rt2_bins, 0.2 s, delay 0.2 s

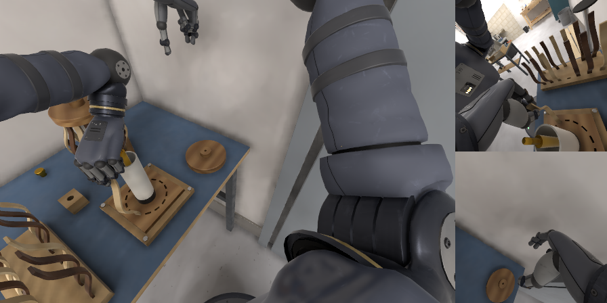R 626 -292 382, 0 0 -100, 34 -94 0, 72, tips 15 3 125, 24 90 126, 7 90 125, -10 40 66, -21 39 59. L 467 -3 214, -6 6 -100, 70 -71 -9, 1, tips 18 -34 124, 18 -56 126, 6 -45 63, -10 -43 56, -22 -41 51. Base. Camera 113 -49 570, 53 -42 -73, -62 -79 0

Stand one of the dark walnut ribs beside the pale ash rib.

0 128 128 128 128 128 128 65 128 128 128 128 128 128 128 128 128 128 128 128 128 128 128 127 130 146 127 127 133 226 128 128 128 127 128 129 128 127 131 128 129 131 128 128 130 128 128 128
